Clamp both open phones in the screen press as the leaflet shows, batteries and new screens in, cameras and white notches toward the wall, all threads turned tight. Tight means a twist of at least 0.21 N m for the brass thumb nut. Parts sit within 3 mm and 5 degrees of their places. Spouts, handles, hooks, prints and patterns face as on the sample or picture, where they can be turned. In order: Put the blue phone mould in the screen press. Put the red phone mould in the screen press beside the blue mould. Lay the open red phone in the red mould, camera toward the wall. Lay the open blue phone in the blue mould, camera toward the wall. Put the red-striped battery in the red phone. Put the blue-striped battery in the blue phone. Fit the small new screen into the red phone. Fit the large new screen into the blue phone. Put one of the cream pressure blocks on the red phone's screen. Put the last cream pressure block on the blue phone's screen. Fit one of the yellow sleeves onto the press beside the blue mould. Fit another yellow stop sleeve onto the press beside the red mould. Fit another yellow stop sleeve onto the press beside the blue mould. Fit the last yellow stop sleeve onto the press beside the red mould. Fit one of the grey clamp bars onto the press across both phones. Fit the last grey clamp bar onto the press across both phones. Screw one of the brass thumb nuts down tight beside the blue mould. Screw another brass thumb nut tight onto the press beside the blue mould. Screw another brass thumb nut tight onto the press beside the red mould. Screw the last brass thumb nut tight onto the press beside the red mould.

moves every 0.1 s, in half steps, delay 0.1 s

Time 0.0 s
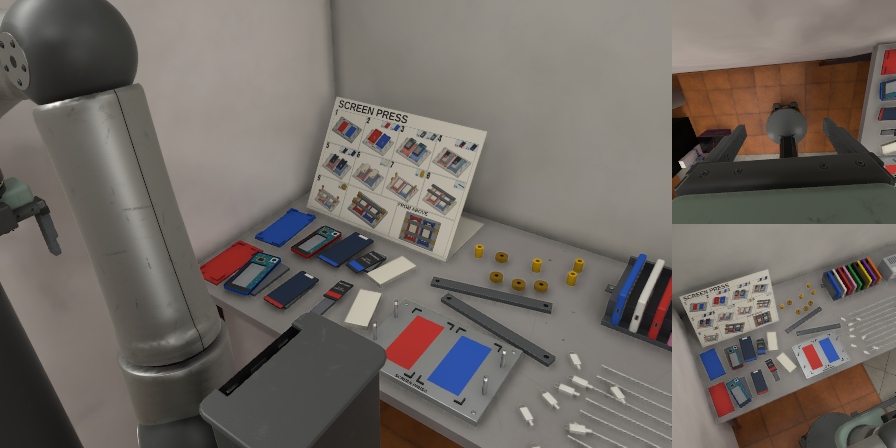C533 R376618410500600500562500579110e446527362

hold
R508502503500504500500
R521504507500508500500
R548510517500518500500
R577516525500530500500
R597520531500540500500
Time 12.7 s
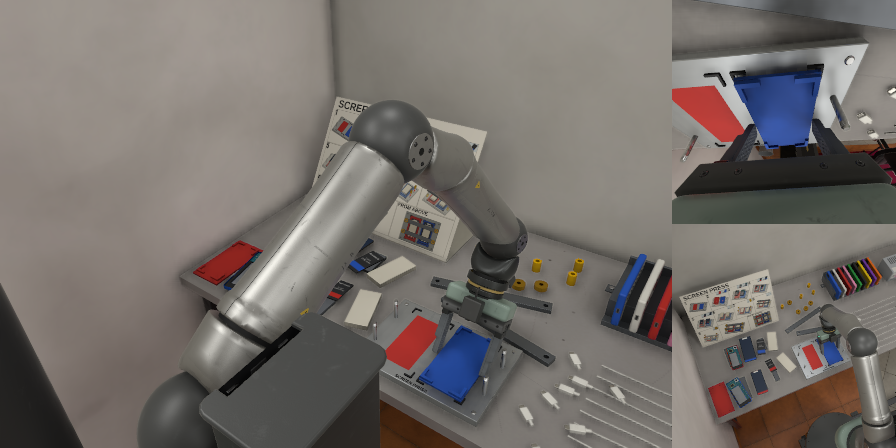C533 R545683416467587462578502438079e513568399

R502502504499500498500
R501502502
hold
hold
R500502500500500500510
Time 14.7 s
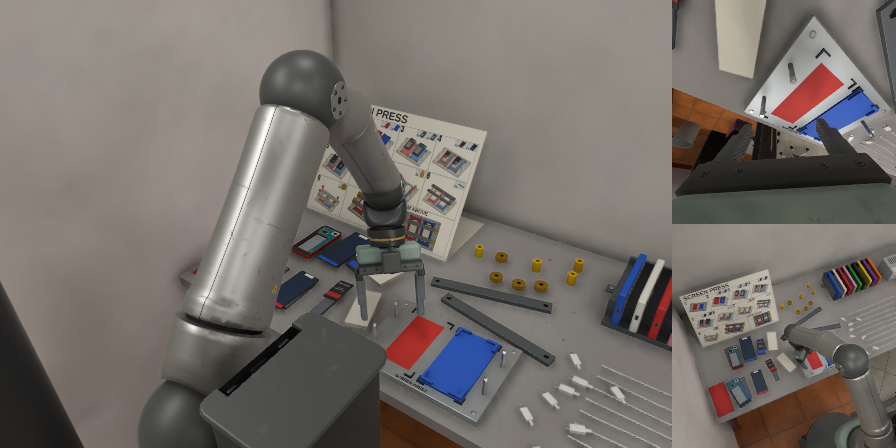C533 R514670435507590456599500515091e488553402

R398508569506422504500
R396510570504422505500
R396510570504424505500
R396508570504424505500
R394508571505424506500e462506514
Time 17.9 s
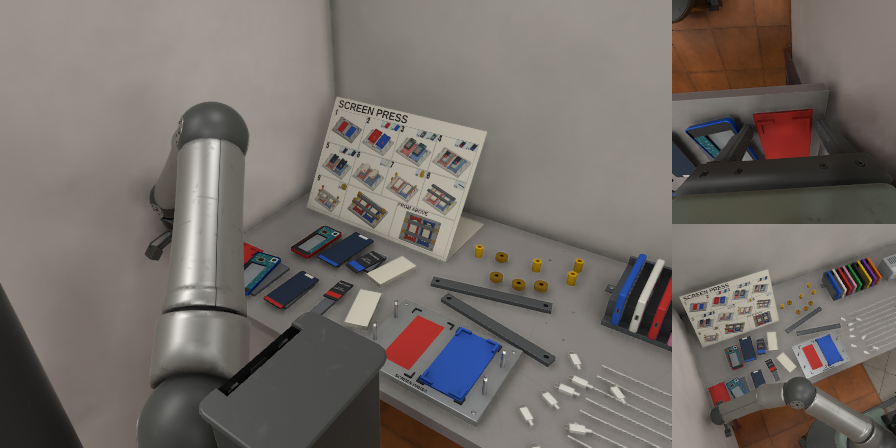C533 R421688495516597520420500561091e454575426

R500500500
hold
R500500500500500500493
R500500500500500500504
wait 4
R500484500
R500466500
R502446499
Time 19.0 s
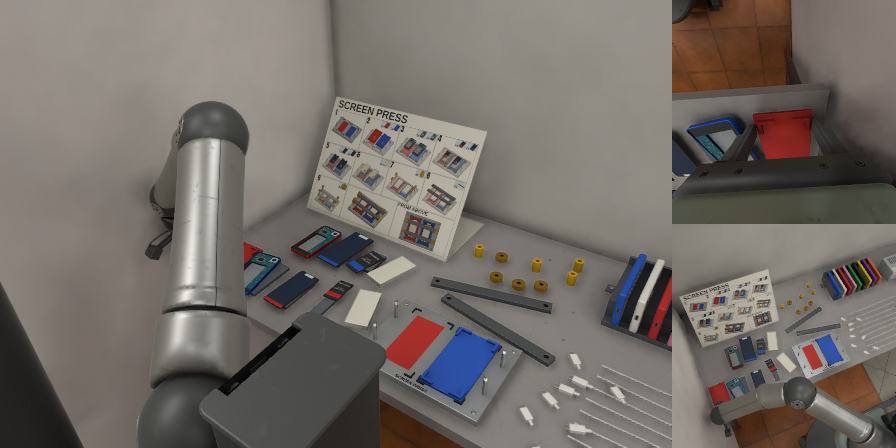C533 R421687495516597520420500561079e454575425

R509438496500506500500
R529450486500522500500
R553472477500540500500
R579486466500560500500
R600490454499576498500
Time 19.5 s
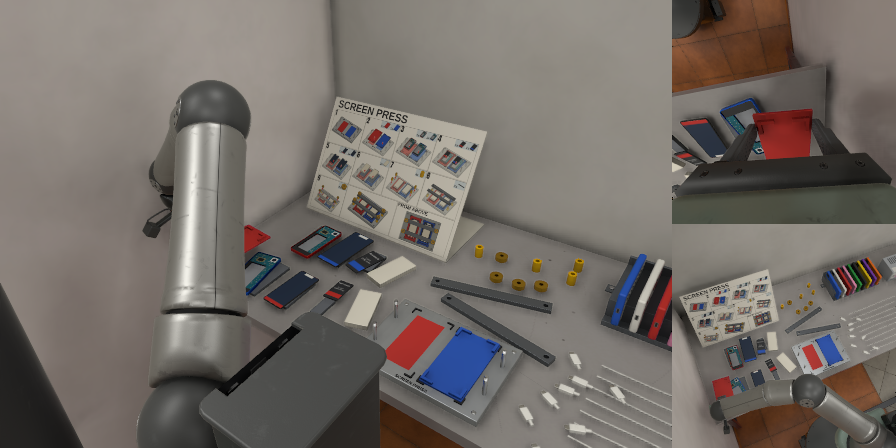C533 R427674492519597518432500573079e457565420

R613490448499584498500e531472476
R614490445499588498500
R615490444497588499500
R614490445497588499500
R614490445497590499500
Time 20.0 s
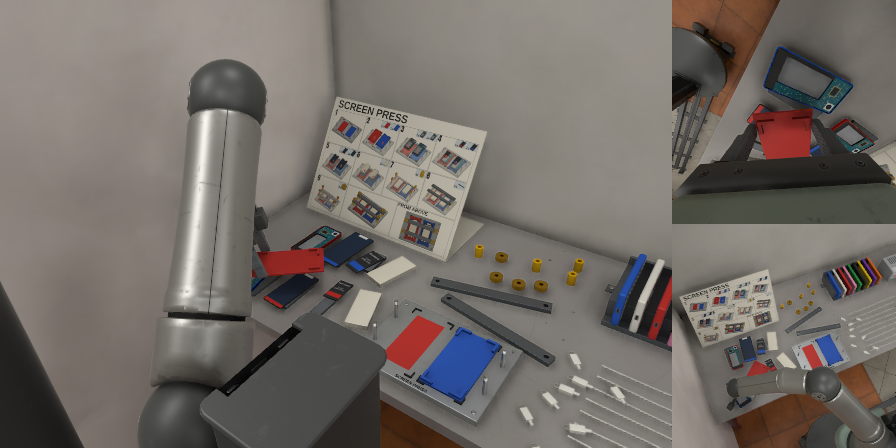C533 R457671478526597498505501600079e465557413

R609490445497588499500
R607490446497588499500
R608488448497588499500e552492479
R609490450500588500500e556494478
R609490450500588500500e553496477
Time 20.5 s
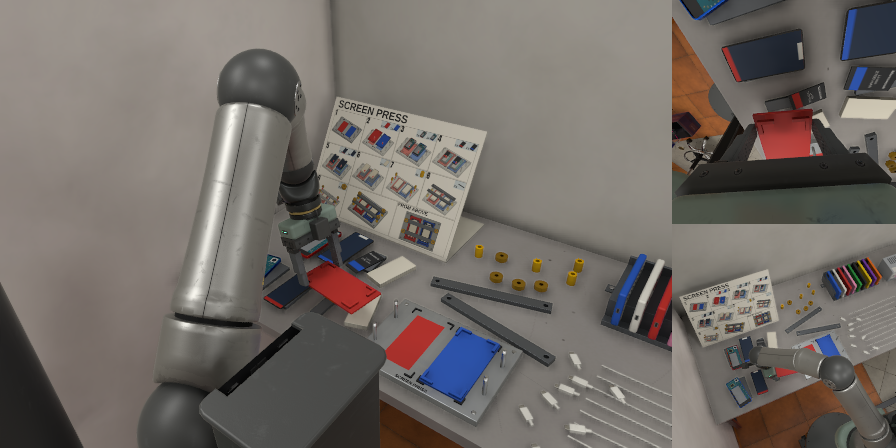C533 R488668463515596477579502561079e477554407

R606490449498586501500
R605490451498586501500
R606490453498586501500
R603494455498584501500
R588512462500572500500
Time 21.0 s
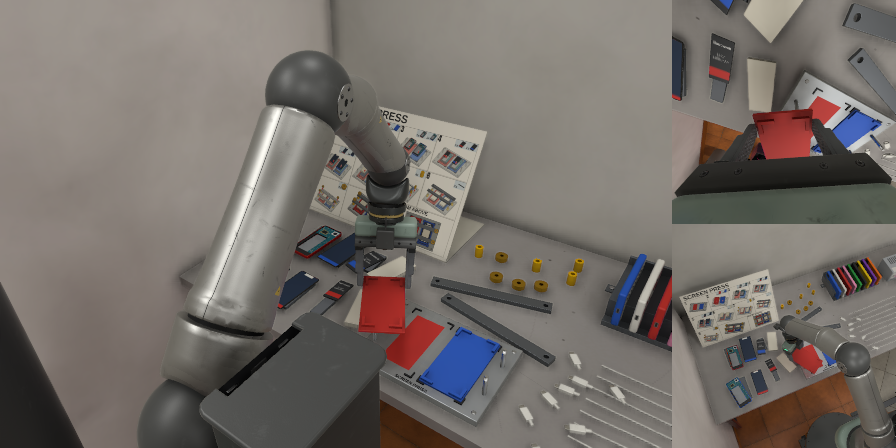C533 R518666449492596474598503480079e492554401

R568532472500556500500
R542552482500534500500
R524564491500518500500
R509552496
R502532499500502500500
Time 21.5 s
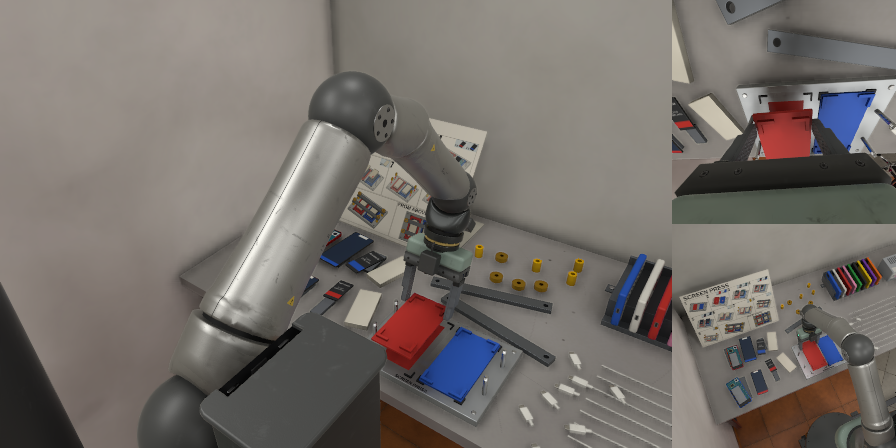C533 R534676442480596480579504438079e503561401

R498514501e509508500
hold
hold
hold
hold
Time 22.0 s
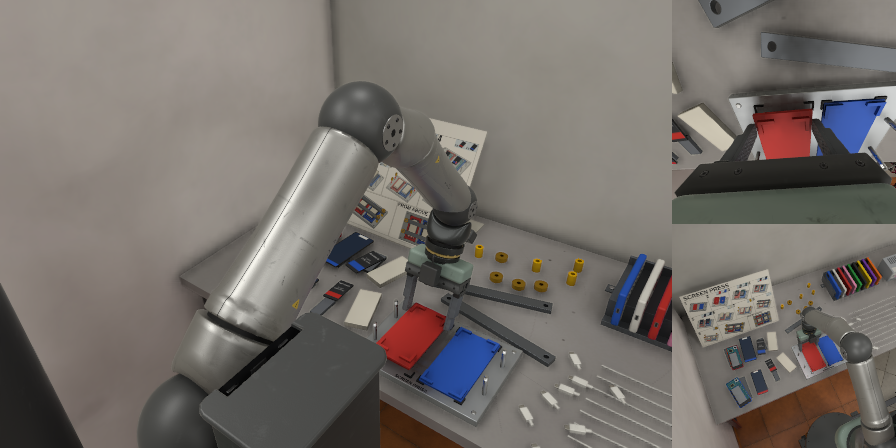C533 R534681442480596481578504437079e505563401

R499506498
R499512498
R499510498
R500504500
R500504500
R501506502
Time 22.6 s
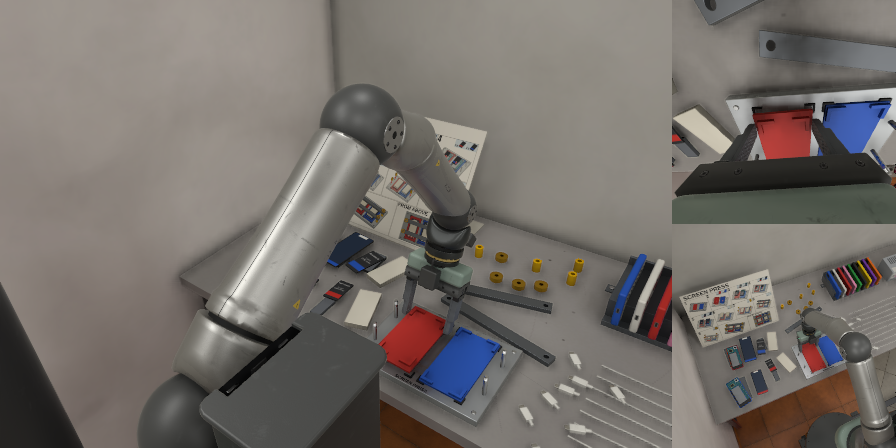C533 R534683442480596480578504438079e505564402

R503504501
R504500503
R503500501502500499500
R500500500504500498500
R502500499
